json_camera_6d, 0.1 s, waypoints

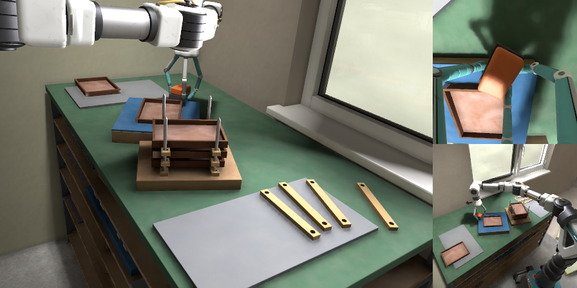R -120 -163 1285, -13 92 37, 88 28 -39, 47, tips 0 -42 198, 23 13 198, -14 15 196. Base. Camera 1290, 8 -89 -44
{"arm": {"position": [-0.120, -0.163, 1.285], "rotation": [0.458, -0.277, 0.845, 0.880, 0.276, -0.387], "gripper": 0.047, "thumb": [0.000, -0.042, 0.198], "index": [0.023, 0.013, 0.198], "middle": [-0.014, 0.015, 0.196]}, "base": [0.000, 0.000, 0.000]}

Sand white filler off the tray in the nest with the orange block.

{"arm": {"position": [-0.114, -0.168, 1.294], "rotation": [0.456, -0.275, 0.847, 0.881, 0.278, -0.384], "gripper": 0.032, "thumb": [0.000, -0.005, 0.188], "index": [0.014, -0.012, 0.191], "middle": [-0.020, -0.009, 0.194]}, "base": [0.000, 0.000, 0.001]}
